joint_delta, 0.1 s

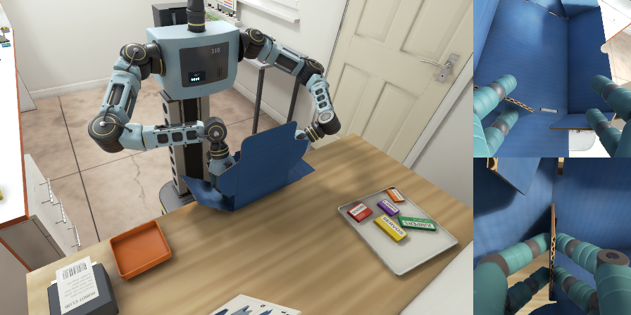R joints 58 40 -74 112 48 -85 -27, 484 -112 840, 35 3 -94, -9 100 0, 0, tips 19 -6 130, 19 7 131, -19 5 130, -19 -8 128. L joints 58 52 -71 87 124 -74 37, 444 126 866, -26 -75 -61, -89 -5 45, 67, tips 19 43 131, 19 -41 131, -19 -43 131, -19 43 131. Torso joints 660. Base. Camera 981 -432 1513, -62 43 -66, 53 85 5

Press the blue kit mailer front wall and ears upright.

R500500499498501500498500t500498500i500502500m500502500r500498500 L499496499494502497500505t500500500i500495500m500500500r500500500 B500500500
